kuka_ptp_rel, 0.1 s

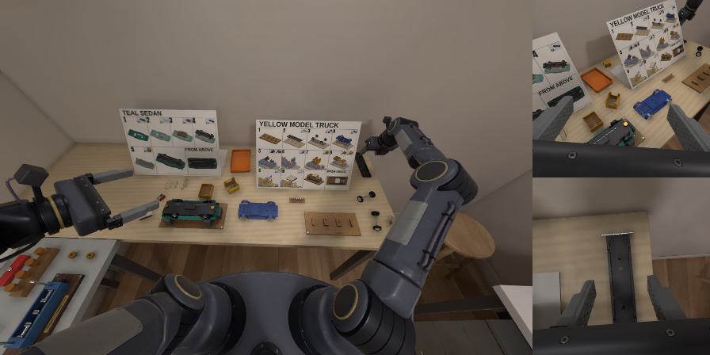R joints 29 58 18 40 -28 55 -18, 698 -472 889, 41 0 -91, 1 -100 0, 60. L joints 52 -27 -8 123 50 82 60, 287 304 1145, 71 -55 -44, -65 -74 -14, 110. Torso joints 489. Base. Camera 47 1 1497, 63 2 -78, 3 -100 0

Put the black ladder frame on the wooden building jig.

; hold
